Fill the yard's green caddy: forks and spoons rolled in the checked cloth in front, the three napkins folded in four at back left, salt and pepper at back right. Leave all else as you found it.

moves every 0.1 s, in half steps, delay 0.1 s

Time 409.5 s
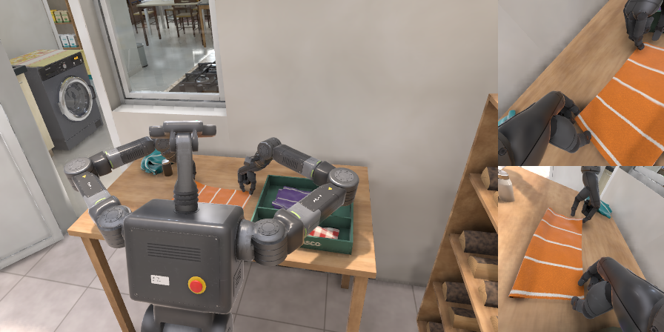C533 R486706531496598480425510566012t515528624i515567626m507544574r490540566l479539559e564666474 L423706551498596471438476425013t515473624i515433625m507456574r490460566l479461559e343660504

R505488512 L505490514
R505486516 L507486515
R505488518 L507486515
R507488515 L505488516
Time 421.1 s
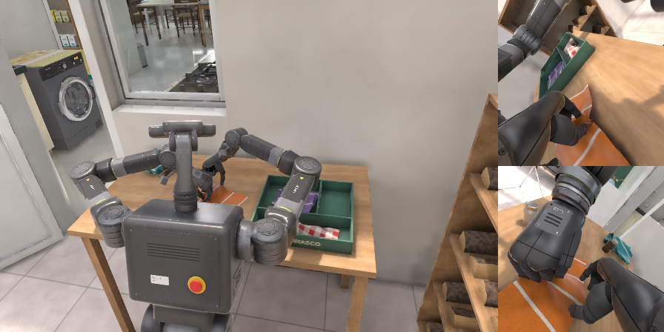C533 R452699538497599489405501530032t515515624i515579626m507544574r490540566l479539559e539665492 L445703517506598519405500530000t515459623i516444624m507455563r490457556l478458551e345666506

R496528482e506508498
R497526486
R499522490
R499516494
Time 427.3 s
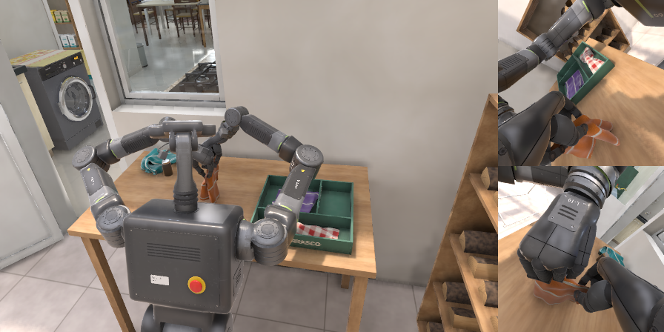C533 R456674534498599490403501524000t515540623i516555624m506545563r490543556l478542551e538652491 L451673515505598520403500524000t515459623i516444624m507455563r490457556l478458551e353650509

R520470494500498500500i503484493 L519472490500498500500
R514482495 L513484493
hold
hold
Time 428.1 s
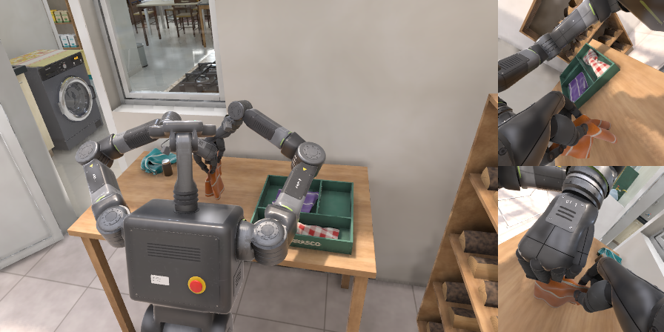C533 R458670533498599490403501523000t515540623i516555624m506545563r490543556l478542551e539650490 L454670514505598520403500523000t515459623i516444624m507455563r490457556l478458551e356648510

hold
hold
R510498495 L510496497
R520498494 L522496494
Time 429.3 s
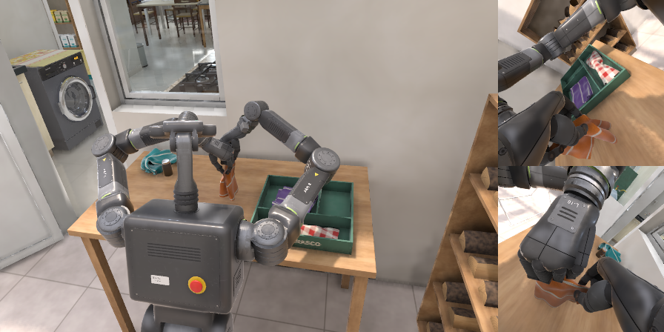C533 R475670530498599490403500524000t515540623i516555624m506545563r490543556l478542551e552652483 L471670512505598520403500523000t515459623i516444624m507455563r490457556l478458551e371643515

R563502487e538514473 L563502487
R565502486e538514471 L565502486
R567506484e539514467 L567506484
R569508486 L569508484
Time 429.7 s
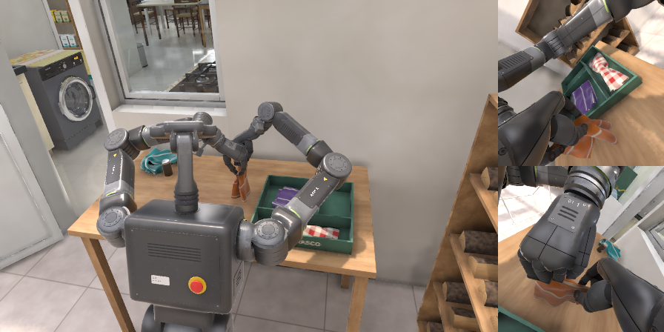C533 R486671528498599490403500524000t515540623i516555624m506545563r490543556l478542551e557654479 L482671510505598520403500523000t515459623i516444624m507455563r490457556l478458551e380641517

R571510486 L569510484
R571512484 L569512486
R569514484 L569514486
R567516484 L569516486
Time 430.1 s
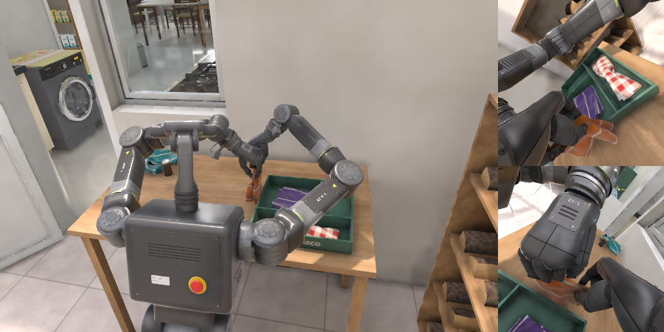C533 R502674525498599490403500524000t515540623i516555624m506545563r490543556l478542551e566658470 L497674507504598520403500523000t515459623i516444624m507455563r490457556l478458551e397640518

R567520484 L567520484
R565522486e529514461 L565522484e564502493
R563524487 L563526485
R561528487 L561528487
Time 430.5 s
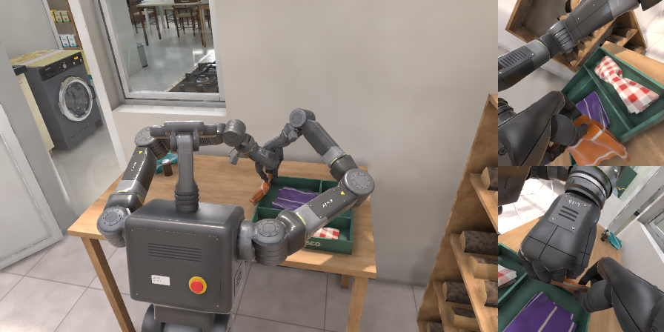C533 R515678523498599490403500523000t515540623i516555624m506545563r490543556l478542551e572661463 L510678505504598520403500523000t515459623i516444624m507455563r490457556l478458551e409640517

R559532487 L557532487
R555534487 L553534487
R549536488 L549536488
R545538488 L545538488
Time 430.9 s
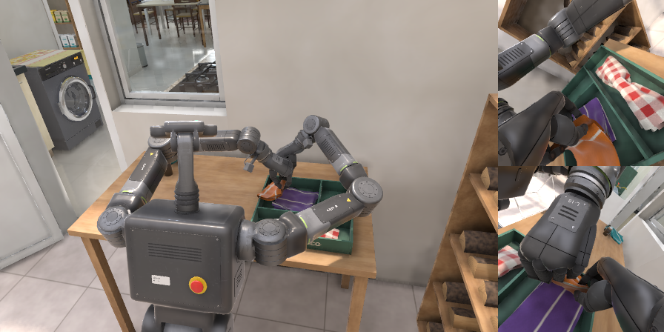C533 R525684521498599490403500524000t515540623i516555624m506545563r490543556l478542551e575664458 L520684503505598520403500523000t515459623i516444624m507455563r490457556l478458551e417643515

R541538488 L539538491e543514488
R537538491 L535540491e539514489
R529538491 L529538491e533520491
R526538494 L525536492
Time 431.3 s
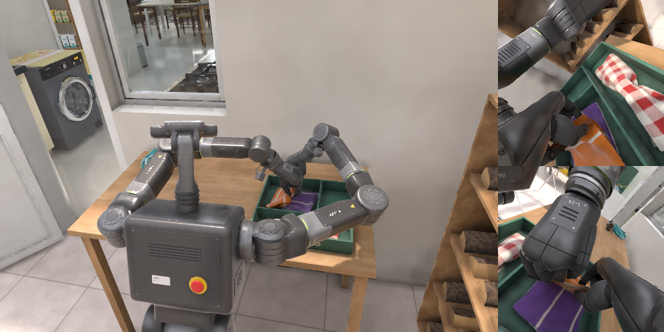C533 R534693519498599490403500524000t515540623i516555624m506545563r490543556l478542551e579668452 L529693501504598520403500523000t515459623i516444624m507455563r490457556l478458551e427647513

R520534494 L522534494
R518532495 L518532495
R514526495 L514528497
R510522495 L510522495
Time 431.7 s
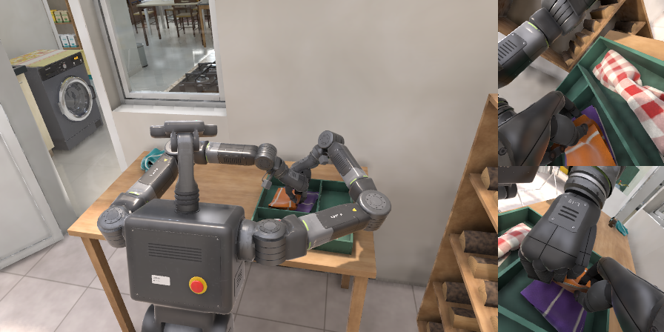C533 R538700518498599490403501524000t515540623i516555624m506545563r490543556l478542551e580671449 L533700500505598520403500523000t515459623i516444624m507455563r490457556l478458551e431651512

R504512498 L504512498
L500502498
hold
hold
hold
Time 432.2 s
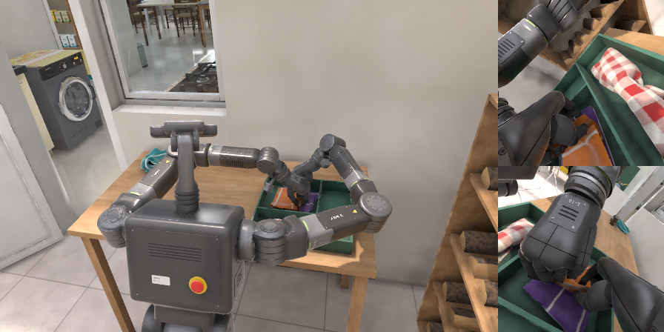C533 R539702518498599490403501523000t515540623i517555624m506545563r490543556l478542551e580671448 L534702500505598520403500523000t515459623i516444624m507455563r490457556l478458551e432652512

hold
R496496498 L496498498
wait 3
Ri503485494
R496498500t501510496i502491496m500500502r500499502l500499501 Lt501492496i502510496m500500502r500501502l500501501
Rt500498500i499502500m500499507r500499504l501498505 L496496498t500504500i500499500m499500504r500502506l501502505
Rt499489501i497510501r500498508l500499506 Lt500512501i499492501m499501510r500501506l501503506
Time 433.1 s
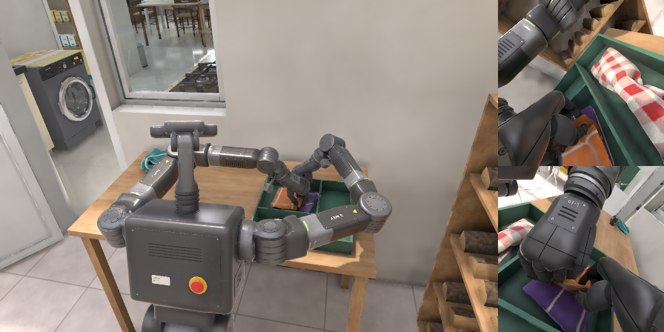C533 R538702518498599490403501523000t516540623i518555624m506545563r490542556l478542551e580671448 L534702500505598520403500523000t515459623i516444624m507455563r490457556l478458551e431652512

Rt499487501i498511501m500499509r500499505l501498507 Lt499513502i498489502r500502508l501502506
hold
Rt500496500r500500502 Lt500504501i500497500m500500502
Ri500501500l500500501 Lm500500501l500500502
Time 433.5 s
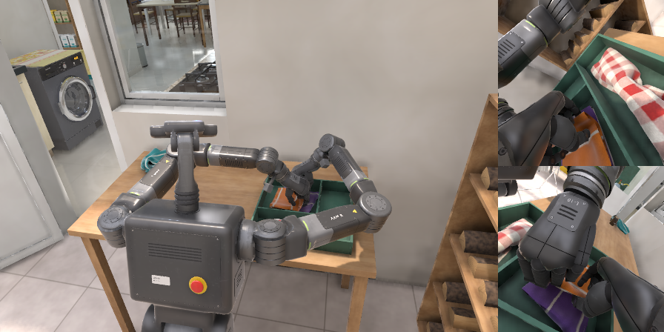C533 R538702518498599490403501523011t515528624i515565625m507543574r490541563l479539559e580671449 L534702500505598520403500523011t515472624i515434626m506456573r490460565l479461558e431652512

Rr500500502 Lm500500501
Rr500500502
R496496498 L496498500
hold
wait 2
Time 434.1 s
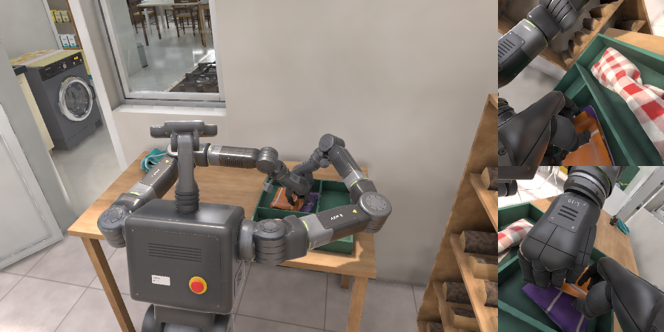C533 R538702518498599490403501523011t515528624i516566625m507543574r490540566l479539559e580671449 L533702500505598520403500523011t515472625i516435625m506456574r490460566l478461560e431652512

R502492498 L502492496
R508486495 L508486495
R514478495 L514478495
R516474495 L516476495
R516476495e502488498 L513476493
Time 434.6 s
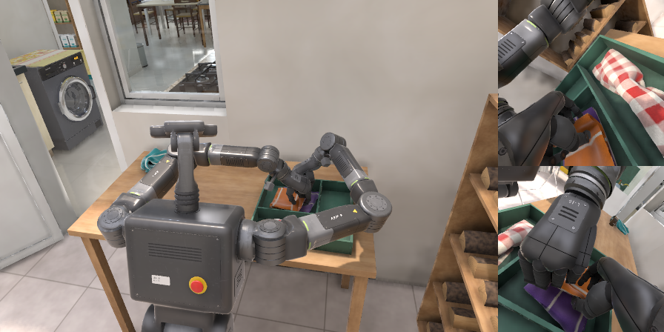C533 R539700518498599490403501523011t515528624i516566625m507543574r490540566l479539559e580671448 L535700500505598520403500523011t515472625i516435625m506456574r490460566l478461560e432651511

R512478495e502488498 L510478495
R508478497 L506474498
R502474498 L500468498e509482491
R500466500 L494460501
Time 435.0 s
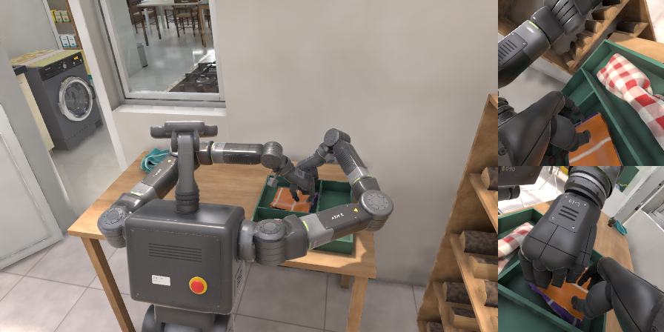C533 R542696517498599490403501523011t515528624i516566625m507543574r490540566l479539559e580669448 L537696499505598520403500523011t515472625i516435625m506456574r490460566l478461560e435650510

R498460500 L486454503
R496454502 L478450506
R494450502 L469446509e476464502
R492448505 L457448514e464452503
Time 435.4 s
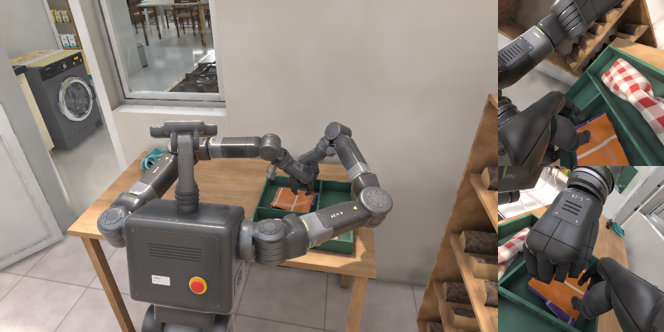C533 R542688518498599490403501523011t515528624i516566625m507543574r490540566l479539559e579666450 L535686500505598520403500523011t515472625i516435625m506456574r490460566l478461560e432644510

R490448505 L443450517
R487454507 L433454520
R487458509 L424458524
R487466509 L416464527
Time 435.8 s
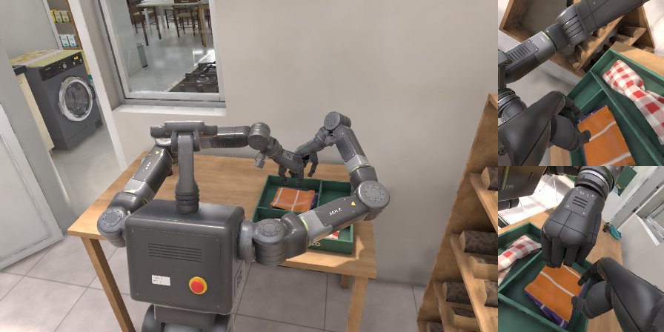C533 R541679519498599490403501524011t515528624i516566625m507543574r490540566l479539559e577662454 L524677504505598521403500523011t515472625i516435625m506456574r490460566l478461560e420637513

R489472507 L410468530e419494521
R492482503 L404472530e415494517
L402476530e409498514
L400482530e411516516
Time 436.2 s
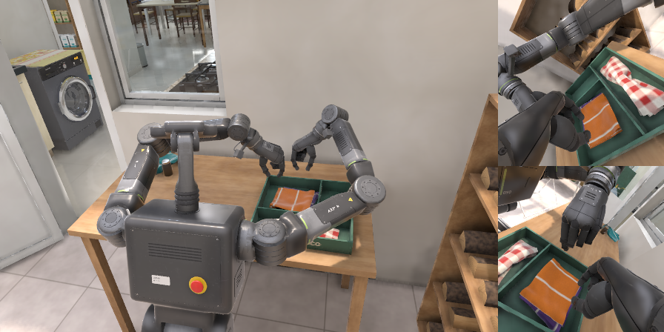C533 R539675521498599490403501523011t515528624i516566625m507543574r490540566l479539559e576661456 L510672509505598521403500523011t515472625i516435625m506456574r490460566l478461560e407636515

Rt500496500i500504500 L398484533500498502500e409526514
R496498500498504502500 L399486535500490498500e408520506
R492492501497508506500 L399482537499480494500e397510495
R488490501495514508500i499501500 L397482537499474492500e391510487
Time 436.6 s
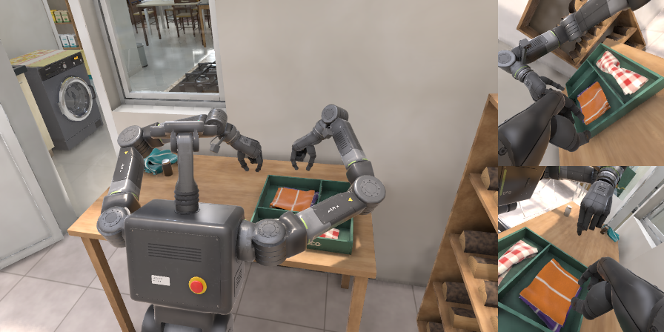C533 R539675521498599489403500524015t515525624i516568625m507543574r490540566l479539559e576661456 L491670515505598521402501521011t515472625i516435625m506456574r490460566l478461560e389639517

R486490501493516509500 L399486535497472492500e396510481
R484492503493518509500 L401490536497472492500
R482490504491520511500 L401490538499472492500
R480488504491522511500 L401492538499472490500
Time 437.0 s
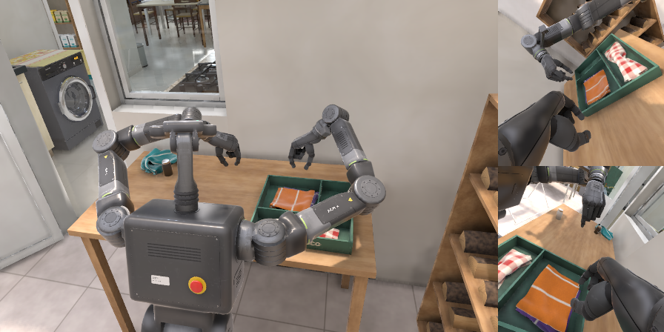C533 R537673521491599486406496534017t515524624i515570625m507543574r490540566l479539559e576661456 L471667522507597521400507504011t515472625i516435625m506456574r490460566l478461560e369641514

R480486504489524513500 L401494538499472490500
R480486504489526513500 L403496536499472492500e416520457
R478488504489528515500e505498492 L405498536499472492500
R478486502489528515500 L407498536499474492500
